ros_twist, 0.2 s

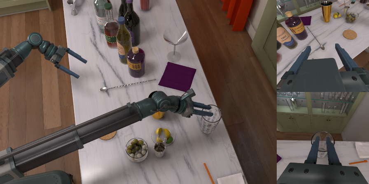R 1055 -1 168, 85 -7 -52, -8 -100 1, 22. L 547 356 159, 72 -41 -56, -49 -87 0, 80. Camera 691 -594 1343, 7 54 -84, 98 -20 -5

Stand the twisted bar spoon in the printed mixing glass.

right_twist: {linear: {x: -0.147, y: 0.104, z: 0.059}, angular: {x: -0.17, y: -0.26, z: 0.16}}
right_gripper: {position: 0.022}
left_twist: {linear: {x: 0.000, y: 0.000, z: 0.000}, angular: {x: 0.00, y: 0.00, z: 0.00}}
left_gripper: {position: 0.080}
